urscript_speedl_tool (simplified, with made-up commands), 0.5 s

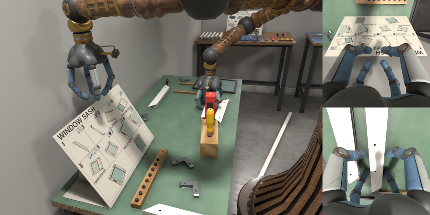R 234 635 1231, 0 100 0, -46 0 89, 83, tips 0 -51 179, 51 0 179, 0 52 179, -52 1 179. L -257 337 789, 1 100 -1, 45 -1 -89, 46, tips 0 33 178, 32 1 179, -1 -32 178, -32 0 179. Base. Camera 653, -3 46 89, 100 6 0

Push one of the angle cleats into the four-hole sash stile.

right: speedl(in_tool([0.001, 0.001, 0.001, 0.00, 0.00, 0.00]), a=5)
right: rq_move(146)
right: set_thumb([0.000, 0.000, 0.000])
right: set_index([0.000, 0.000, 0.000])
right: set_middle([0.000, 0.000, 0.000])
right: set_ring([0.000, 0.000, 0.000])
left: speedl(in_tool([0.008, 0.006, -0.007, 0.02, -0.02, 0.00]), a=5)
left: rq_move(190)
left: set_thumb([0.000, 0.000, 0.000])
left: set_index([0.000, 0.000, 0.000])
left: set_middle([0.000, 0.000, 0.000])
left: set_ring([0.000, 0.000, 0.000])
set_base([0.000, 0.000, 0.000])
